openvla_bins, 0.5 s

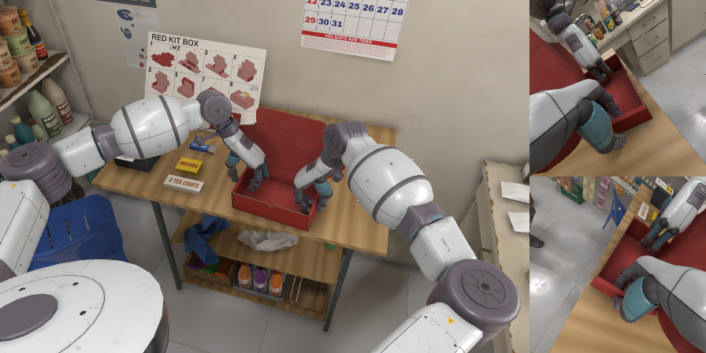R 153 84 1119, 31 74 60, -88 -2 48, 6, tips 24 56 147, 35 82 153, 6 83 151. L -60 13 1170, -13 66 74, -95 -29 9, 35, tips 18 -28 153, 29 -86 155, 6 -81 154. Base. Camera 1720, 2 -69 -72

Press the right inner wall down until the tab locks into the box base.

128 128 128 128 128 128 0 128 128 128 128 128 128 128 128 128 130 99 98 126 139 131 69 128 128 128 128 131 127 128 128 128 128 128 128
